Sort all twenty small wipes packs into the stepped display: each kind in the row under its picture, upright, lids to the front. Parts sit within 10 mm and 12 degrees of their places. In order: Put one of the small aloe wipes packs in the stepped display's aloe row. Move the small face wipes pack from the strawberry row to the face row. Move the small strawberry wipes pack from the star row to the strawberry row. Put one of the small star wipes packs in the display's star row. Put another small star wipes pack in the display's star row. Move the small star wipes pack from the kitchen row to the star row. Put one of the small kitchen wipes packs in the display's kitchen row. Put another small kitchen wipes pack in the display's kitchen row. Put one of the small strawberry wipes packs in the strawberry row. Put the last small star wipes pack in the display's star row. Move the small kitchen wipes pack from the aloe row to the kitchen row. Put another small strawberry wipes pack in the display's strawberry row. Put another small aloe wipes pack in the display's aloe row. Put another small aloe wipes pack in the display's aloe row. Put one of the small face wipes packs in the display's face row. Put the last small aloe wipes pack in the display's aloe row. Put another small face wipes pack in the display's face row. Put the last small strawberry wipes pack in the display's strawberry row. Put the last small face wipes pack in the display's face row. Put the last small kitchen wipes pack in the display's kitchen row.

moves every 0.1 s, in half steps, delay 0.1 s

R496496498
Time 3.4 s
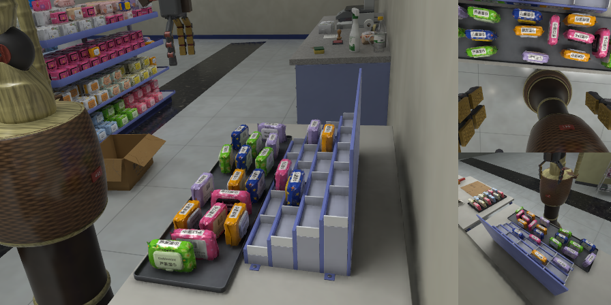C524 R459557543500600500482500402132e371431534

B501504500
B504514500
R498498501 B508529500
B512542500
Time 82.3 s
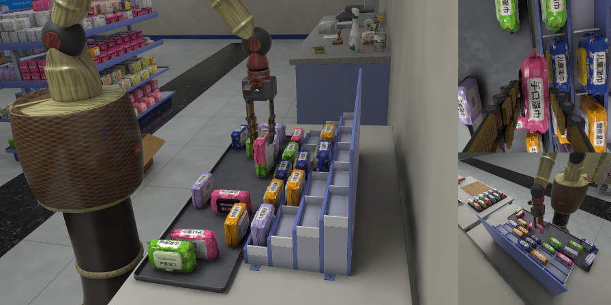C524 R515618543500600500593500462041e447470557

R569496586502496499500
R569496586
R570496585501496497500
R569496583
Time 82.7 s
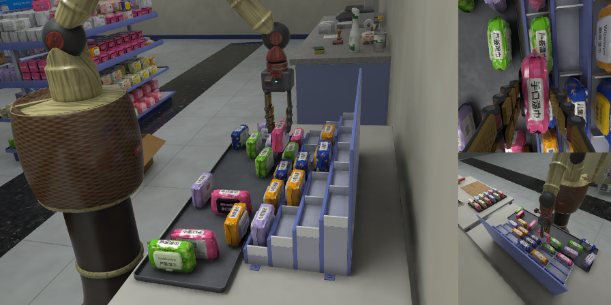C524 R532619563499600500594500465041e456478570

R569494583502496499500
R568496585
R569496583501498497500
R569496583501498497500
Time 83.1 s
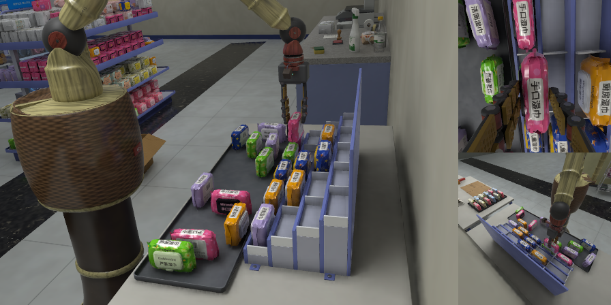C524 R545618579499600500594501467041e461484577

R568498585501496497500
R559504576502496499500
R544512557
R527512532
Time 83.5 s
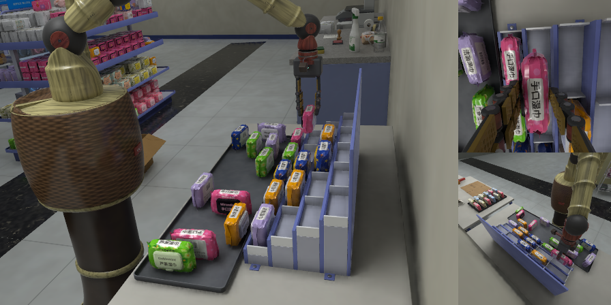C524 R559619597499600499595500469041e468496586

R510504510
hold
hold
hold
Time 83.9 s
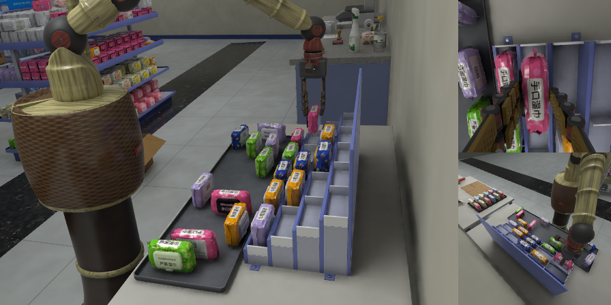C524 R563622601500600500595500469041e470502588

hold
hold
hold
R498496497
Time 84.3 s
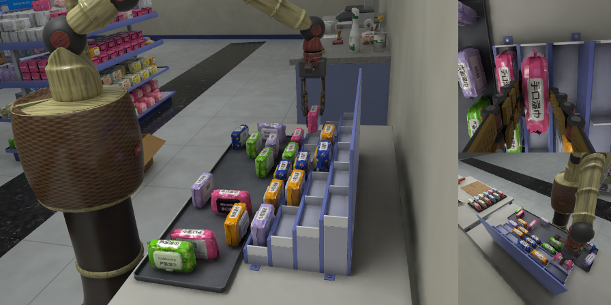C524 R563622601500600500595500469041e470502588

hold
hold
hold
R496512498
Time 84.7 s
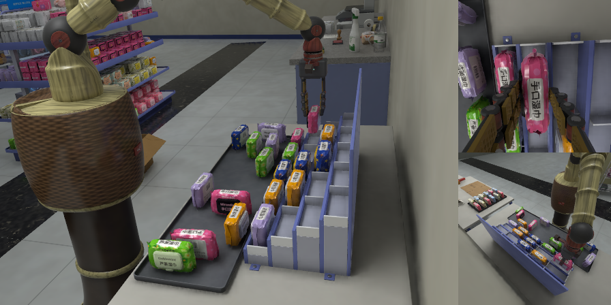C524 R563622601500600500595500469041e470502588

R496530501
R494548499
R497548499
R498542497
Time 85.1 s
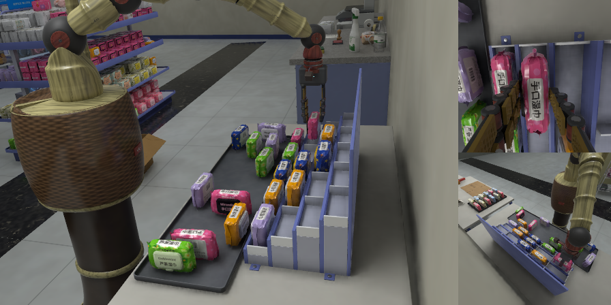C524 R563630601500600500595500469041e472506588

R496530498
R496514498
hold
hold
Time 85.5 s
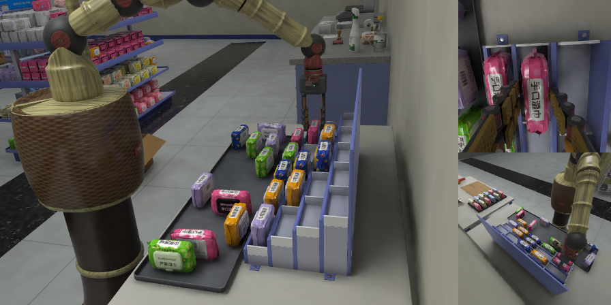C524 R563636601500600500595500469041e473511588

hold
R496498498500500500511
hold
hold
hold
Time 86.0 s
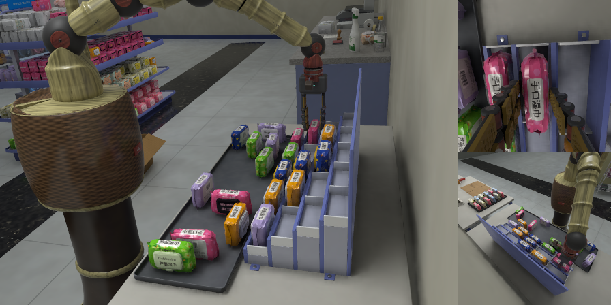C524 R563635601500600500595500469041e473511589

hold
R497496499
R497494499
R497478499
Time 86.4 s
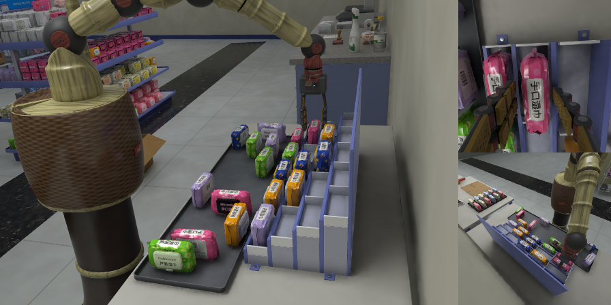C524 R563636601500600500595500469052e473512589

R496454498
R494424499
R489406502
R468414520500502500500
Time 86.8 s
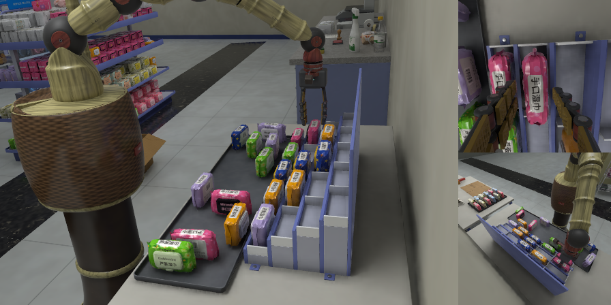C524 R563628601500600500595500469052e471506588

R438446540500504500500
R416486555500504500500
R411512558498504501500
R411528558499504503500
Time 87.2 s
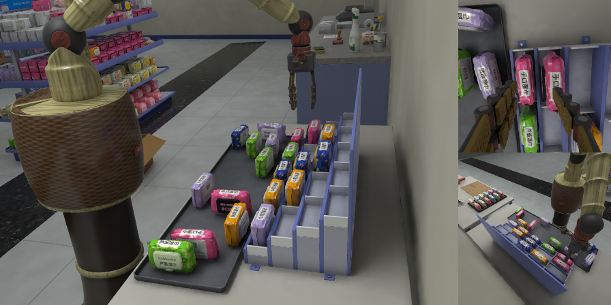C524 R553617608501600500594499467052e464490592

R413532557501506502500
R414532554
R410532557500504500500
R411532558500504500500
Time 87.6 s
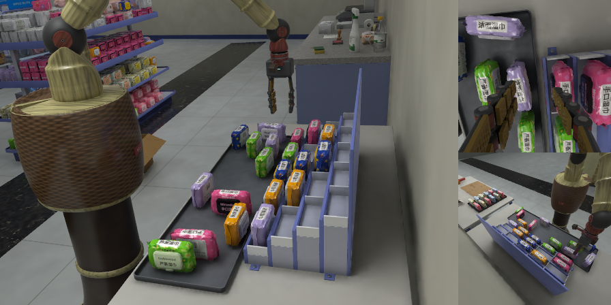C524 R535624621501600500593499464052e458485599

R411532558501506502500
R413532557501506502500
R413532557
R413532557500504500500
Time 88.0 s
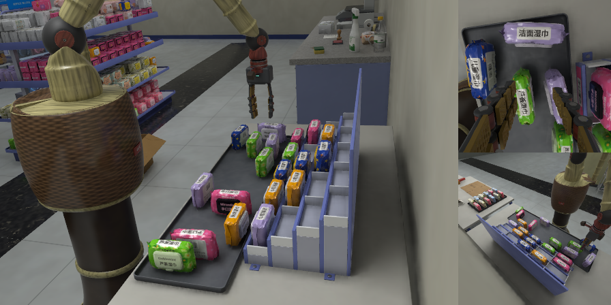C524 R517631633501600499592499460052e452483608

R415530556501504502500
R423526548501504502500
R440518536503504501500
R465510519
